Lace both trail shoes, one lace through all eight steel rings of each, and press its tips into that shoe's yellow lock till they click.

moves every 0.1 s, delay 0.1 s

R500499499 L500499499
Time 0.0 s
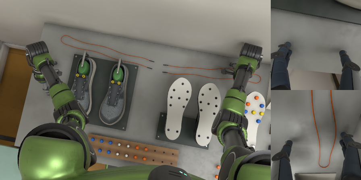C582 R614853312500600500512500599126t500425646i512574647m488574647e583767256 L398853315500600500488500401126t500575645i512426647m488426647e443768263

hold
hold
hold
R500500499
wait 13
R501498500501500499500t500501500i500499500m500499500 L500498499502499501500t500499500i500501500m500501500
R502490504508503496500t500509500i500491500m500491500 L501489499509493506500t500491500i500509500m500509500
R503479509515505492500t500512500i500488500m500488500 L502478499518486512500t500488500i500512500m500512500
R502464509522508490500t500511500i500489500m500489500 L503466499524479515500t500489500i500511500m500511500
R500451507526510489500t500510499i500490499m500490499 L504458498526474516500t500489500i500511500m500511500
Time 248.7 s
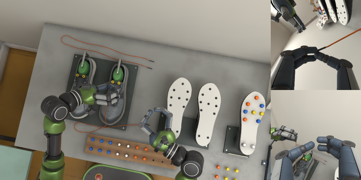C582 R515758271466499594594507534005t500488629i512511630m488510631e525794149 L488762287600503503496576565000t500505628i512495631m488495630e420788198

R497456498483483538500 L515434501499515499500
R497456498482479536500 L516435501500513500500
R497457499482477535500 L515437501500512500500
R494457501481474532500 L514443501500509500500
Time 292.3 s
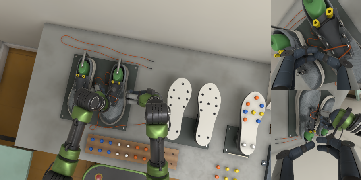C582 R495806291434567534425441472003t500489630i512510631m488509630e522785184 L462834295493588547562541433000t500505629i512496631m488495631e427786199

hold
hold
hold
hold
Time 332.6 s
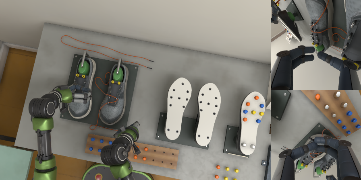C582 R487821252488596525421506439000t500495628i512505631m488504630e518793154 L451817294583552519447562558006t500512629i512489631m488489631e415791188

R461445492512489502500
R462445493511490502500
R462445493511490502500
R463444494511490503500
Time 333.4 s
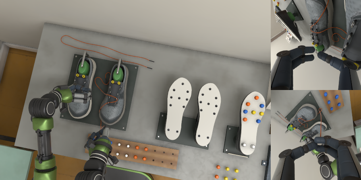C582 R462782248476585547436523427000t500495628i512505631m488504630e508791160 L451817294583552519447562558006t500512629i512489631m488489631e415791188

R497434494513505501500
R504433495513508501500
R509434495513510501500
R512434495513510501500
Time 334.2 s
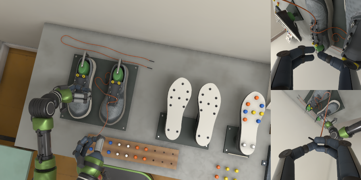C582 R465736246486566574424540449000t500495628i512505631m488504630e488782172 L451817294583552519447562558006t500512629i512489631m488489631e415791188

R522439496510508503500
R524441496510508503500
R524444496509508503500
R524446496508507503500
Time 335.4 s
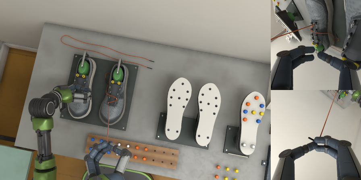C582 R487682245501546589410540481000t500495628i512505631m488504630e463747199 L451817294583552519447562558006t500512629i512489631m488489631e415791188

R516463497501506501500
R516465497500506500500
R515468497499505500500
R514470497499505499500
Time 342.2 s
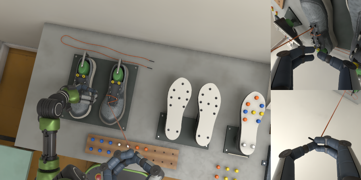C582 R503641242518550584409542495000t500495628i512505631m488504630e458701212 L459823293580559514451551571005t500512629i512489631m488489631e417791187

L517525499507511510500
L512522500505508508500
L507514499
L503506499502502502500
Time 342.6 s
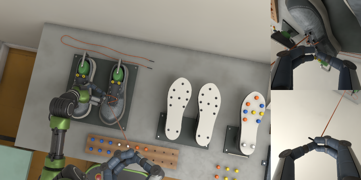C582 R502641242518550584409542494000t500495628i512505631m488504630e458701212 L465831293574567508455540580005t500512629i512489631m488489631e418791189

hold
hold
L501499499500500500500
hold
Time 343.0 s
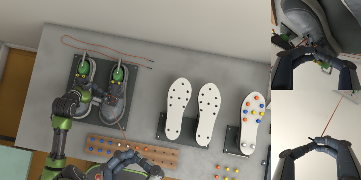C582 R502641242518550584409542494000t500495628i512505631m488504630e458701212 L465832293574567508456539581005t500512629i512489631m488489631e418791188

hold
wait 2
L500506499502503498500
L501513499503506495500
L504517499503507495500
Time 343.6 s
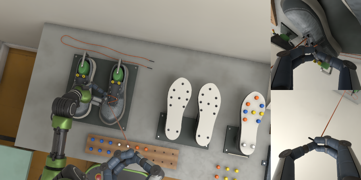C582 R503641242518550584409542495000t500495628i512505631m488504630e458701212 L465833293575566508458538582005t500512629i512489631m488489631e418791189

L508514499
L507508499
L505504498501501500500
hold
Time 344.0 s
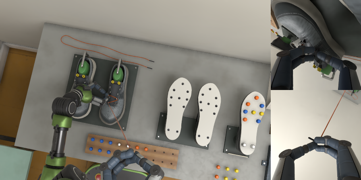C582 R502641242518550584409542494000t500495628i512505631m488504630e458701212 L467838293577563505463538585005t500512629i512489631m488489631e418790190

Lt500496500i500505500m500504500
Lt500495500m500505500
L501499499t500495500i500505500m500505500
Lt500499499i500501499m500501499
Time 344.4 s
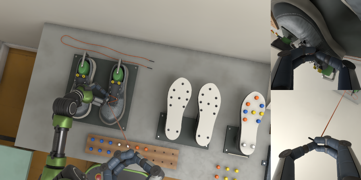C582 R502641242518550584409542495000t500495628i512505631m488504630e458701212 L467838293577563505464538585000t500508629i512493631m488493631e418790189

Lt500497498i500502498m500503498
Lt500496497i500503498m500503498
Lt500496498
hold
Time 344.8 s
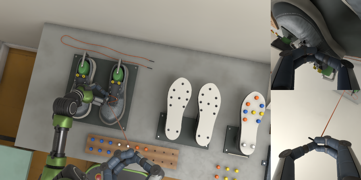C582 R503641242518550584409542494000t500495628i512505631m488504630e458701212 L467838293577563505464538585000t500505628i512494630m488495629e418790189

Lt500499500i500502499
hold
hold
hold
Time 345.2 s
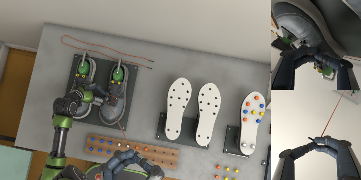C582 R502641242518550584409542494000t500495628i512505631m488504630e458701212 L467838293577563505464538585000t500505628i512495630m488495629e418790189

hold
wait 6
R499508498498500498500 L499495499
R496517499497500497500 L498490499
R493525499496499496500 L497483500499498503500
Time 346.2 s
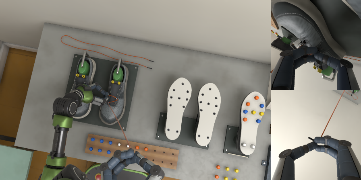C582 R502642242519551584410543494000t500495628i512505631m488504630e458704212 L467837293577563505464538585000t500505628i512495630m488495629e418790189

R492529499496498496500 L496479500498497508500
R491534499495498495500 L496475500496494520500
R490538500494498494500 L496473499493490530500
R490540500494498494500 L496470499491482533500
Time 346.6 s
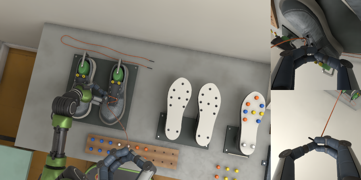C582 R499653242520554582412547490000t500495628i512505631m488504630e457715209 L465831293568573506455535582000t500505628i512495630m488495629e420790191

R490539500494498494500 L496470499490475529500
R491537500494498495500 L498476498491468512500
R490534500494498495500 L500482497494464496500
R491531499495498495500 L501488495496462482500
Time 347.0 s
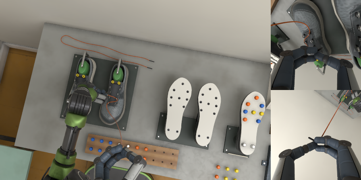C582 R495666243522558578416553485000t500495628i512505631m488504630e458729205 L463822293544589512425528560000t500505628i512495630m488495629e425788195

R491528499495499496500 L502491495497462476500
R493526499496499496500 L503492495497462474500
R494523500496499496500 L505493495496462474500
R496519500497499497500 L506493495495462475500
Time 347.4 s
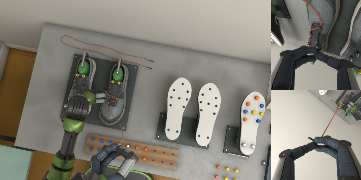C582 R492676243524561575420556480000t500495628i512505631m488504630e459739201 L464819292556576533417552522000t500505628i512495630m488495629e422790189

R497515499497499498500 L506492495493462475500
R497511499498499498500 L506492495492461476500
R498508499 L506491495491461476500
R498507499499500498500 L507491495489461477500
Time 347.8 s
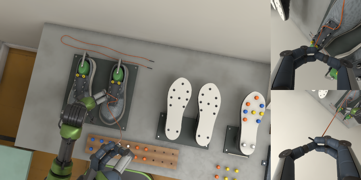C582 R491682243526563574422558478000t500495628i512505631m488504630e461743199 L466816291556562554435574482000t500505628i512495630m488495629e421792184

R499507498498500499500 L507490495488462478500
R498509499498500498500 L507490496486462479500
R498511499498499498500 L507489496485462479500
R496515500497499497500 L507486497483462479500
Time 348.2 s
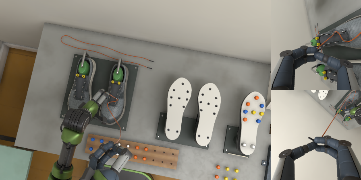C582 R490684244527564572423559476000t500495628i512505631m488504630e461746198 L468813290543558569472582449000t500505628i512495630m488495629e421792183

R495518500496499496500 L505482497482464477500
R492525500494499495500 L502475498482468474500
R490532501493499493500 L498469499482472469500
R487539502491498491500 L493460500483478465500
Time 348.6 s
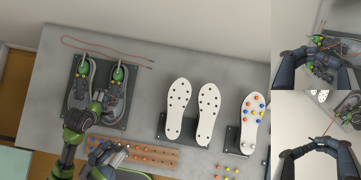C582 R487692244529566569426562472000t500495628i512505631m488504630e464753195 L469807290531562572520570432000t500505628i512495630m488495629e422791186

R485544503490498489500 L490454501484483461500
R484548503488497488500 L488448502485488459500
R483550503488497487500 L487446503486492458500
R483550503487497487500 L487444503485496458500
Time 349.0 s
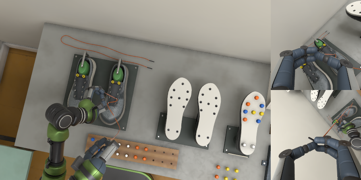C582 R482707245537569562436567463000t500495628i512505631m488504630e470764187 L466791291544558569560538430000t500505628i512495630m488495629e418791189

R483549504487498487500 L487445503484500458500
R484548504487498487500 L487445503482504458500
R484548504488498487500 L486446503480507459500
R484546503488498488500 L487447503479510460500
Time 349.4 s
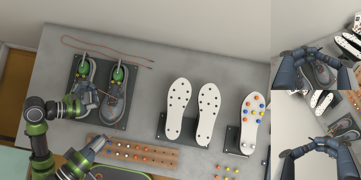C582 R476724247547571552449570451000t500495628i512505631m488504630e476772181 L462772292569542559568491427000t500505628i512495630m488495629e413789196

R485544503489498489500 L487449503478512461500
R486540503490498490500 L489452503479515464500
R488537502491498490500 L490456503480516466500
R490532502492498492500 L491461503482516470500
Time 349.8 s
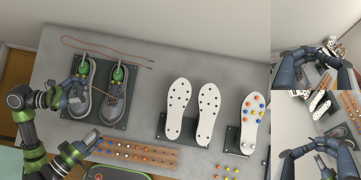C582 R471739248556570545460570441000t500495628i512505631m488504630e480776177 L458755292590518539542446427000t500505628i512495630m488495629e410785205

R492527501493498493500 L492467503484515473500
R493521501494499495500 L494472502487514478500
R495516500496499496500 L496477501489512482500
R497509499 L498485500493508489500
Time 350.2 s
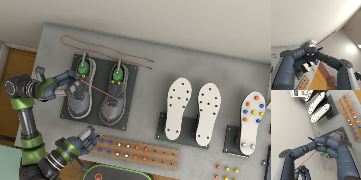C582 R468749249561568540467568435000t500495628i512505631m488504630e481778175 L455743293598494521509425435000t500505628i512495630m488495629e409782211

R499504499499500499500
R500500498 L501497498
hold
hold
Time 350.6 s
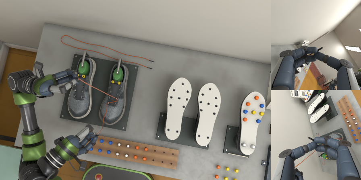C582 R467750249562568539468567434000t500495628i512505631m488504630e481778175 L454740294598488516501422438000t500505628i512495630m488495629e409781212

hold
hold
hold
L502499498
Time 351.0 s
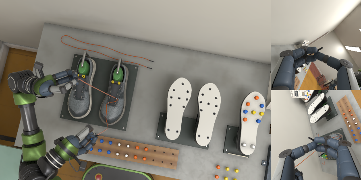C582 R467750249562568539468567434000t500495628i512505631m488504630e481778175 L454740293598488516501422438000t500505628i512495630m488495629e409781212

hold
hold
hold
hold
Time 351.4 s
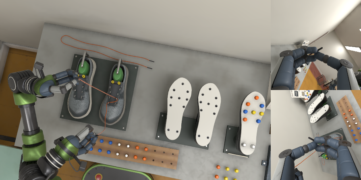C582 R467750249562568539468567434000t500495628i512505631m488504630e481778175 L455740293598488516501422438000t500505628i512495630m488495629e410781212

hold
hold
hold
hold
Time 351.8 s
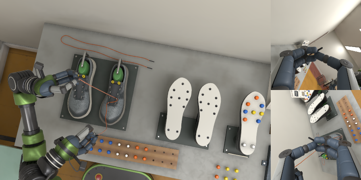C582 R467750249562568539468567434000t500495628i512505631m488504630e481778175 L455740293598488516501422438000t500505628i512495630m488495629e410781212

hold
hold
hold
hold
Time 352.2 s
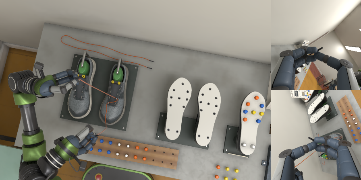C582 R467750249562568539468567434000t500495628i512505631m488504630e481778175 L455740293598488516501422438000t500505628i512495630m488495629e410781212

hold
hold
hold
hold
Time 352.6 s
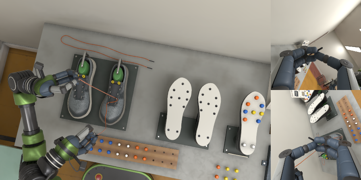C582 R467750249562568539468567434000t500495628i512505631m488504630e481778175 L455740293598488516501422438000t500505628i512495630m488495629e410781212

R502501499
R504509499499498501500
R507519500498497502500
R509531500497496503500
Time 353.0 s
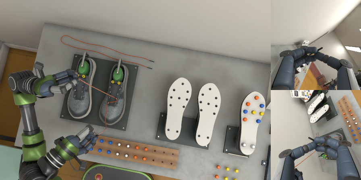C582 R468752249561569539468567433000t500495628i512505631m488504630e483779174 L455740293598488516501422438000t500505628i512495630m488495629e410781212

R511538500496495503500
R512542501496494503500
R513543501496494503500
R513544501496494504500
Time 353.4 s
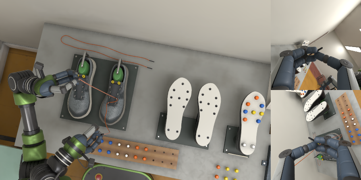C582 R471765250557572539470563428000t500495628i512505631m488504630e491784170 L455740293598488516501422438000t500505628i512495630m488495629e410781212

R513544501496494505500
R514543501496495505500
R515543501496496505500
R517542501496497505500
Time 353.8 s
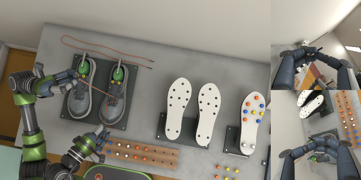C582 R475780251550577539472557423000t500495628i512505631m488504630e500789164 L455740293598488516501422438000t500505628i512495630m488495629e410781212

R519541502496498506500
R521540502495499507500
R522540502495500508500
R524539502495502508500
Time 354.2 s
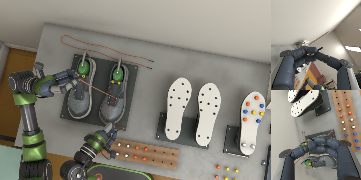C582 R481795252544582536470551419000t500495628i512505631m488504630e508791160 L455740293598488516501422438000t500505628i512495630m488495629e409781212

R524539503496503509500
R525538504496504509500
R525538505495504510500
R525537508495505510500
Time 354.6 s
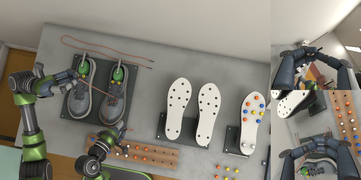C582 R489809254537588529462543418000t500495628i512505631m488504630e514792157 L455740293598488516501422438000t500505628i512495630m488495629e409781212

R523537512495505510500
R520537516495506511500
R517536521495506511500
R514533526495507512500
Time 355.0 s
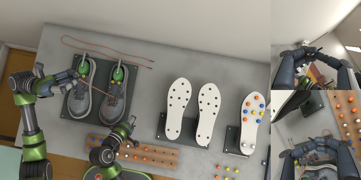C582 R497822258527594521452532418000t500495628i512505631m488504630e515792159 L455740293598488516501422438000t500505628i512495630m488495629e409781212

R511531530496507512500
R509529533496508512500
R508528534496508512500
R510527534495509512500
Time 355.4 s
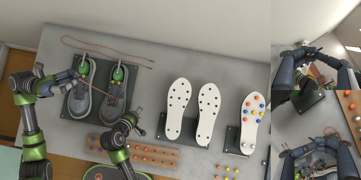C582 R500834269515598513442520421000t500495628i512505631m488504630e513790169 L455740293598488516501422438000t500505628i512495630m488495629e409781212

R513528533495510512500
R517528530494511513500
R521529527494512513500
R523531522494512511500
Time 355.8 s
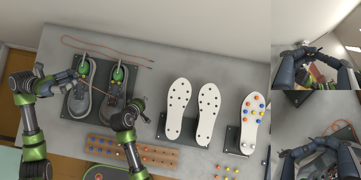C582 R504844280502600505431504428000t500495628i512505631m488504630e513785183 L455740293598488516501422438000t500505628i512495630m488495629e409781212

R521532518496510509500
R514530511497507506500
R508525505
R502516500
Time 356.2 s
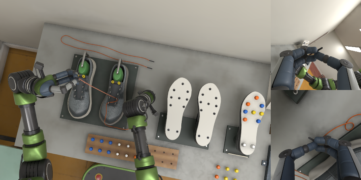C582 R509855286492600499423493436000t500495628i512505631m488504630e515780192 L455740293598488516501422438000t500505628i512495630m488495629e409781212

R501508499
hold
hold
hold
